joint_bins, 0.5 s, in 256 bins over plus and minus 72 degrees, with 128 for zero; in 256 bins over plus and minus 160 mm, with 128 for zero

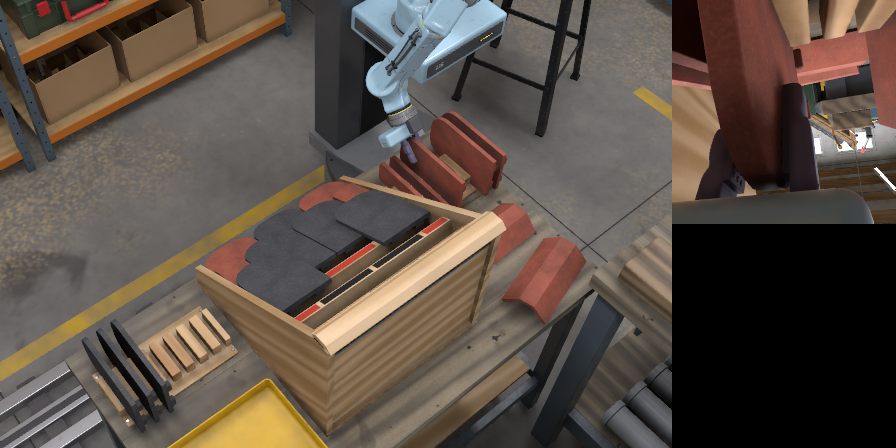R joints 31 50 -34 133 -42 -77 41, 386 -314 91, 70 -1 -71, 2 100 0, 20. Torso joints 503. Base. Camera 1312 -1404 1723, -44 39 -81, 65 76 2

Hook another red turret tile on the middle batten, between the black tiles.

128 128 128 128 128 128 128 0 128 128 128 128
